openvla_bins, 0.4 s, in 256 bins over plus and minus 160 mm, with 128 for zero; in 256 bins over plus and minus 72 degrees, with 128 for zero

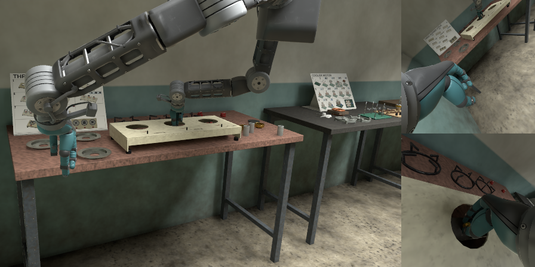R -127 -30 1672, -6 96 27, 2 -27 96, 9, tips 15 33 125, 24 58 125, 5 56 125, -11 44 56. L -310 78 800, -5 96 27, 23 28 -93, 27, tips 15 -26 125, 24 -68 125, 6 -68 125, -10 -40 66. Base. Camera 490, 6 -96 -27

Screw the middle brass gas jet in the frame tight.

128 128 128 128 128 128 46 128 125 128 128 131 128 128 131 128 128 128 128 128 128 128 128 128 128 72 128 128 128 128 128 128 128 128 128 128 128 128 128 128 128
